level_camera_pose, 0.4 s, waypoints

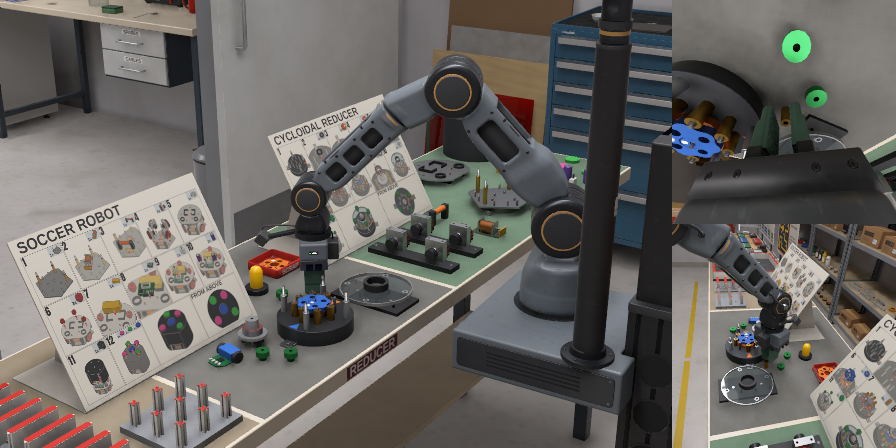R -55 855 1821, 1 100 0, -3 0 100, 17. Base. Camera 899, -1 37 93, 100 2 0
R486714705501600500497500600017 B500500500

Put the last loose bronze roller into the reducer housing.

R486717705501600500497500600010
